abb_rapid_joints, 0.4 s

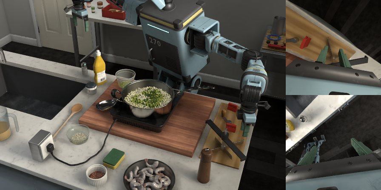R joints 26 105 4 111 110 -98 22, 339 -485 249, 0 0 -100, 0 -100 0, 110. L joints 95 88 -77 63 -92 91 -73, 342 744 110, 1 1 -100, 74 67 1, 35. Torso joints 480. Base. Camera 1527 1280 1152, -58 -59 -57, -71 71 0
T_ROB_R: MoveAbsJ [26.4,105.2,4.3,111.4,109.5,-97.9,22.0], vmax, fine, tool0;
T_ROB_R: g_MoveTo 110.0;
T_ROB_L: MoveAbsJ [95.5,88.0,-77.4,62.9,-91.7,90.8,-72.9], vmax, fine, tool0;
T_ROB_L: g_MoveTo 34.9;
Set_torso [480.4];
Set_base [0.0,0.0,0.0];

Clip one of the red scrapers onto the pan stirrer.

T_ROB_R: MoveAbsJ [27.1,105.3,4.4,111.3,109.7,-98.2,22.0], vmax, fine, tool0;
T_ROB_L: MoveAbsJ [95.7,103.2,-82.7,87.7,-87.5,86.3,-78.9], vmax, fine, tool0;
T_ROB_L: g_MoveTo 26.9;
Set_torso [478.3];
Set_base [-0.2,0.0,0.0];
